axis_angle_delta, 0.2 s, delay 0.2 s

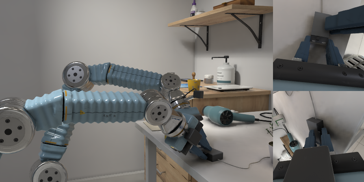R 543 332 24, 38 66 -65, -33 -56 -76, 17. L 516 381 20, 56 -34 -76, -53 -85 0, 40. Camera 730 -401 290, -48 87 -13, 88 48 -1

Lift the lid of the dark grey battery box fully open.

right position: 0.1 0.0 1.2; rotation: 0.84 -0.54 0.01 0.6
left position: 0.0 0.0 0.0; gripper: 3.0
